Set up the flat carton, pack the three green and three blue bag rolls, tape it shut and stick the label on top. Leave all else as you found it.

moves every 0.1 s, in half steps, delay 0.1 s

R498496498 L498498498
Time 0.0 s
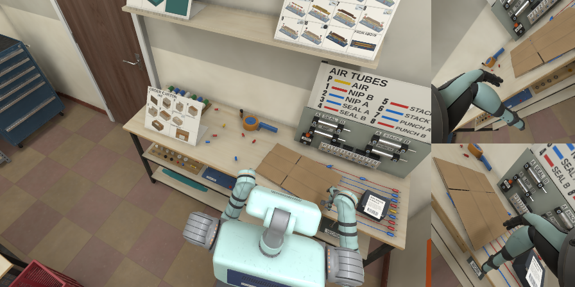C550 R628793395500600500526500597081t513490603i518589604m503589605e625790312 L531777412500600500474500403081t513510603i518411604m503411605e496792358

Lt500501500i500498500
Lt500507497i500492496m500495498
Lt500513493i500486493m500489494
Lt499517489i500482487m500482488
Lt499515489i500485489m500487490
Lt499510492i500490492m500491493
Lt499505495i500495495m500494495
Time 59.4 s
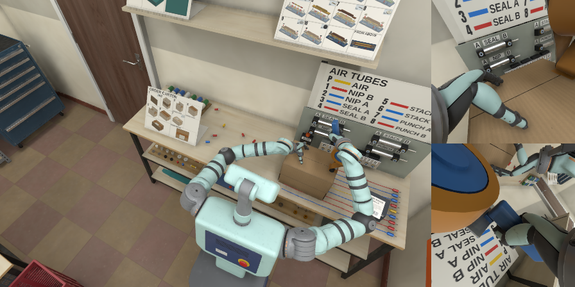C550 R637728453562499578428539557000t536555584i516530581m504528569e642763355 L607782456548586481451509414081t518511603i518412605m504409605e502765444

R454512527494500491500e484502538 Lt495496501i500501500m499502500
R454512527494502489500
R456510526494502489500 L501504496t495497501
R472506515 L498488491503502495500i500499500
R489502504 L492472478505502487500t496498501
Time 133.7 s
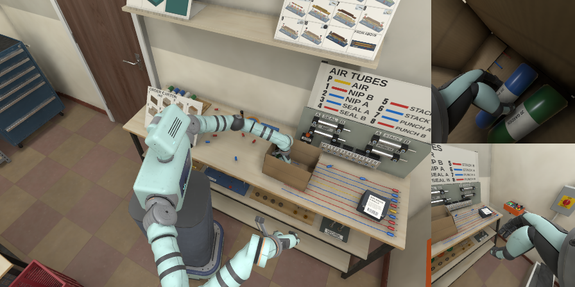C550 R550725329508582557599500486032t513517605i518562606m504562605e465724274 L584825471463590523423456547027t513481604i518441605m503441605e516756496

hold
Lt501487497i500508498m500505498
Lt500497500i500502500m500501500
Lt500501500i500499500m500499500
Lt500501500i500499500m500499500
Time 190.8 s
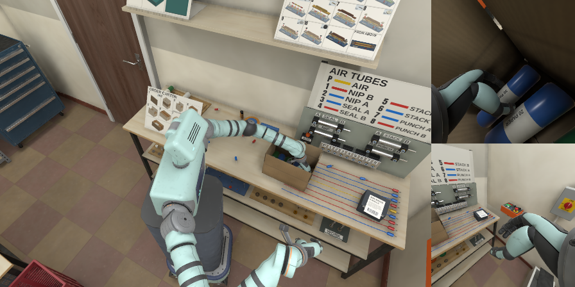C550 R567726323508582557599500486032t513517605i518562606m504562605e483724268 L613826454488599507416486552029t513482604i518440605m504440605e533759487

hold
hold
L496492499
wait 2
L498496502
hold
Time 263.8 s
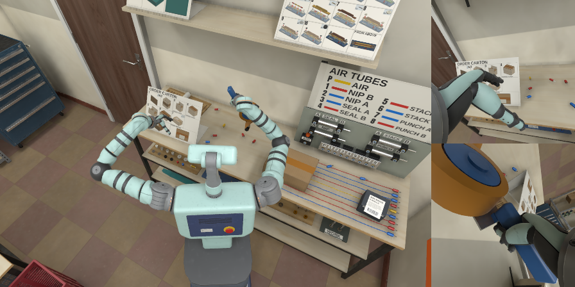C550 R520728522519501598434574512000t537557583i517530581m505521569e573756457 L427751487557582501503499400081t513511603i518412605m503410605e359741408

hold
hold
R516524520485518521500
R530554545475536544500
R536568552471544551500
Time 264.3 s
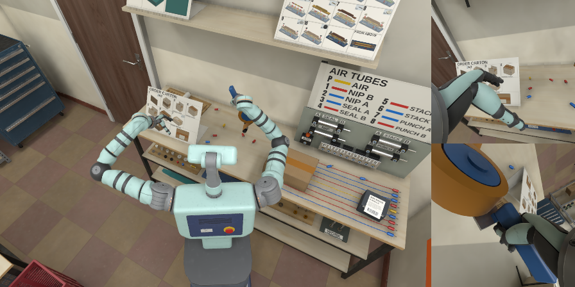C550 R522732526528511595427567514000t537557583i517530581m505521569e573757457 L427751487557582501503499400081t513511603i518412605m503410605e359741408

R541572551473546552500
R542572545475548550500
R545574540476550548500
R546576536478552549500e484532497
R548580534482554547500e484534497
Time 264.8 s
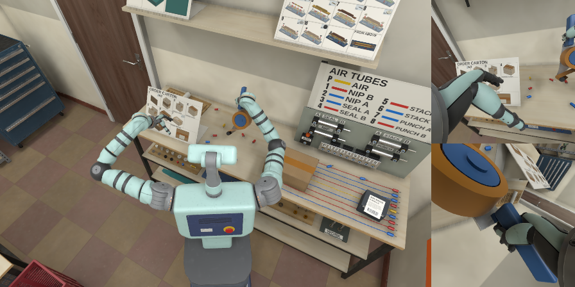C550 R535755539552551569414533540000t537557583i517530581m505522569e569765457 L427751487557582501503499400081t513511603i518412605m503410605e359741408

R550580533482554545500
R553580529484556546500
R556580524487558544500
R559580520489560543500
R562580517492562541500
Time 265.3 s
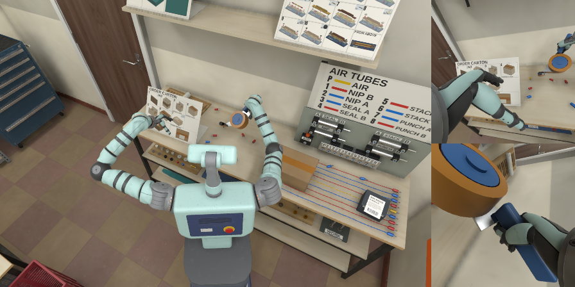C550 R549780547550581531439508579000t537557583i517530581m504522569e567773456 L427751487557582501503499400081t513511603i518412605m503410605e359741408

R565580511494564540500
R570582508496564538500
R573582505499564536500
R578584498501566535500
R575582493504564529500
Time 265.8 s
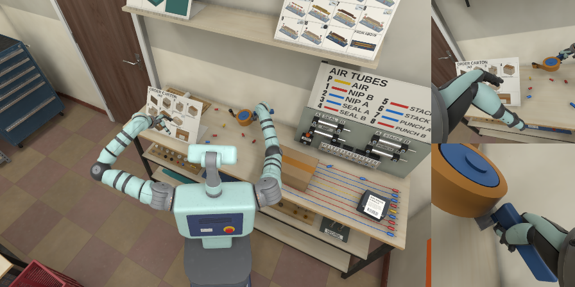C550 R567805550528596502495500600000t537557583i517530581m504522569e567777454 L427751487557582501503499400081t513511603i518412605m503410605e359741408

R546570493505540517500
R515556495
R501546496
R499538496
R499526496501500504500
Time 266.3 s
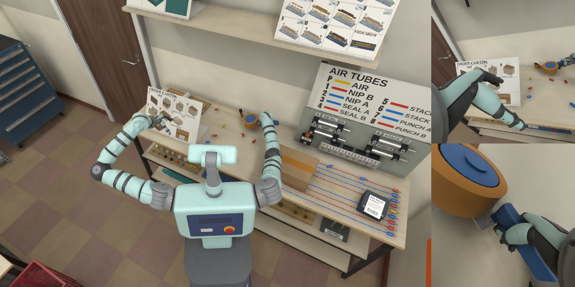C550 R575824549519598497519499598000t537557584i517530581m504522568e566780453 L427751487557582501503499400081t513511603i518412605m503410605e359741408

R499516496
R499504496
R501498494502500502500
hold
hold
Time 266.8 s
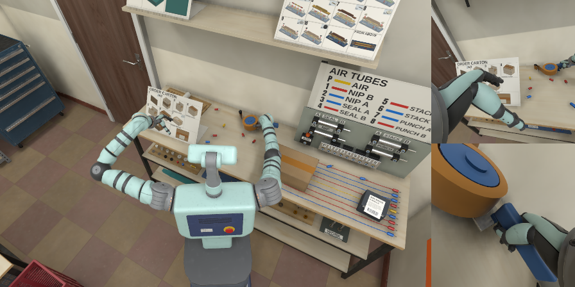C550 R575828549517599498520498598000t537557583i517530581m504522569e565781453 L427751487557582501503499400081t513511603i518412605m503410605e359741408

hold
hold
R499494496
R496494497
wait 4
R499498496502500502500t501508492i500496496m499499494
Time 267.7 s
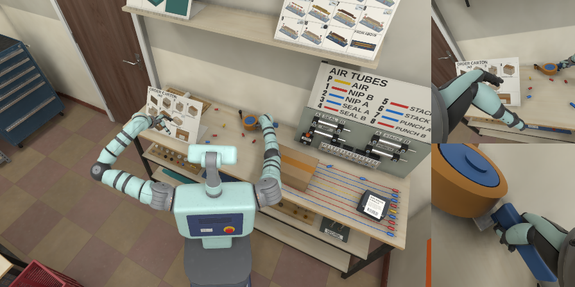C550 R575828550517599498520498598000t537557583i517530581m504522569e565781453 L427751487557582501503499400081t513511603i518412605m503410605e359741408

Rt499500500i500499500m500499500
Rt500499500i500501500m500501500
R501494494t501499500i500501500m500501499
Rt501499500i500501500m500502499
Rt500498502i500502502m500503501
